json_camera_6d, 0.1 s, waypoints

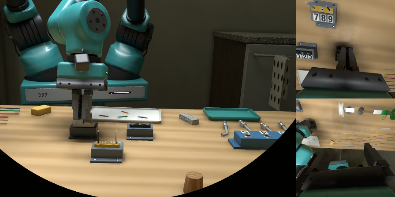R -382 -238 582, -3 97 24, -96 3 -27, 94. L -136 32 654, -3 100 -2, -100 -3 1, 6. Camera 1067, 3 -97 -24
{"right": {"position": [-0.382, -0.238, 0.582], "rotation": [0.270, 0.242, -0.932, -0.962, 0.034, -0.270], "gripper": 0.094}, "left": {"position": [-0.136, 0.032, 0.654], "rotation": [-0.012, -0.022, -1.000, -0.999, -0.034, 0.013], "gripper": 0.006}}

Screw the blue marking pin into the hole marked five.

{"right": {"position": [-0.382, -0.238, 0.582], "rotation": [0.270, 0.241, -0.932, -0.962, 0.034, -0.270], "gripper": 0.094}, "left": {"position": [-0.133, 0.032, 0.656], "rotation": [0.278, -0.021, -0.960, -0.959, 0.040, -0.279], "gripper": 0.008}}
